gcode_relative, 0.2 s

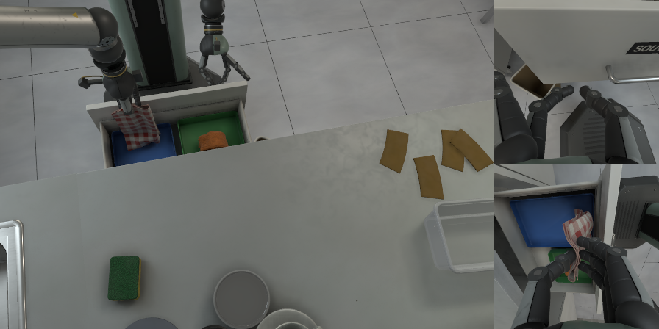R 338 -81 795, 11 3 -99, -99 -2 -11, 2, tips 0 -9 145, 23 9 147, 0 11 147, -23 8 146. L 203 182 645, 76 -10 -64, -13 -99 0, 8, tips 0 14 145, 23 -103 129, 0 -12 146, -23 -103 129. Base. Camera 927 49 1786, -34 14 -93, 21 98 7

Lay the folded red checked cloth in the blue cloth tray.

T1 G91 G1 X17.9 Y0.2 Z-21.1 A-0.3 B-2.9 C-0.3 S0.0
T2 G91 G1 X0.0 Y0.0 Z0.0 A0.0 B0.0 C0.0 S7.8
